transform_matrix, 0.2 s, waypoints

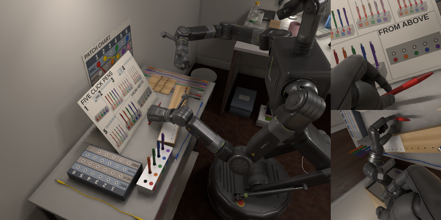R 488 -63 1047, -37 87 32, 22 41 -88, 4, tips 15 33 124, 16 61 125, 6 43 75, -10 40 66, -21 39 60. L 614 75 817, 28 -42 -86, -93 11 -36, 0, tips 15 -37 125, 16 -56 126, 6 -44 67, -10 -42 59, -22 -41 53. Base. Camera 441 916 1695, 10 -71 -70, -99 -14 0
right matrix: 0.904 0.220 -0.366 0.488 0.253 0.414 0.875 -0.063 0.343 -0.884 0.318 1.047; gripper: 0.004; thumb: 0.015 0.033 0.124; index: 0.016 0.061 0.125; middle: 0.006 0.043 0.075; ring: -0.010 0.040 0.066; little: -0.021 0.039 0.060
left matrix: -0.240 -0.929 0.282 0.614 -0.901 0.105 -0.421 0.075 0.361 -0.355 -0.862 0.817; gripper: 0.000; thumb: 0.015 -0.037 0.125; index: 0.016 -0.056 0.126; middle: 0.006 -0.044 0.067; ring: -0.010 -0.042 0.059; little: -0.022 -0.041 0.053
base: 0.000 0.000 0.000

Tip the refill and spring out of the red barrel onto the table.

right matrix: 0.904 0.220 -0.367 0.488 0.254 0.414 0.874 -0.063 0.344 -0.883 0.318 1.047; little: -0.021 0.039 0.059
left matrix: -0.225 -0.941 0.253 0.615 -0.843 0.058 -0.535 0.079 0.488 -0.334 -0.806 0.821; thumb: 0.017 -0.044 0.123; index: 0.017 -0.049 0.124; little: -0.021 -0.041 0.053
